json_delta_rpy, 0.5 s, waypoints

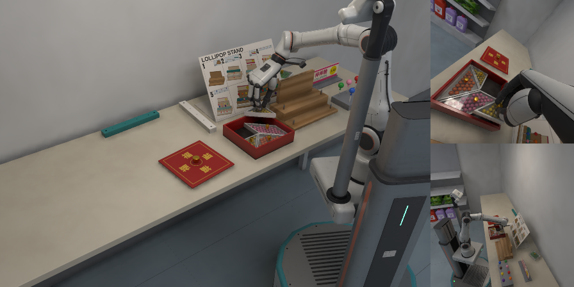R 396 363 114, -1 2 -100, -39 92 3, 4, tips 21 53 176, 33 79 178, 8 78 177, -14 61 80, -31 59 72. Base. Camera -1148 765 1045, 80 -10 -58, -12 -99 1

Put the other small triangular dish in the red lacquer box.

{"arm": {"position": {"x": 0.7, "y": -1.4, "z": -32.0}, "rotation": {"roll": 0.1, "pitch": 0.3, "yaw": 0.0}, "grip": 0.00, "thumb": {"thumb_x": 1.0, "thumb_y": 10.5, "thumb_z": -3.4}, "index": {"index_x": -1.8, "index_y": -7.7, "index_z": -2.8}, "middle": {"middle_x": -0.1, "middle_y": -3.9, "middle_z": -1.7}, "ring": {"ring_x": -0.6, "ring_y": -0.1, "ring_z": -0.2}, "little": {"little_x": 0.6, "little_y": -0.1, "little_z": 0.0}}, "base": {"forward": 0.1, "left": 0.0, "turn_left": 0.0}}
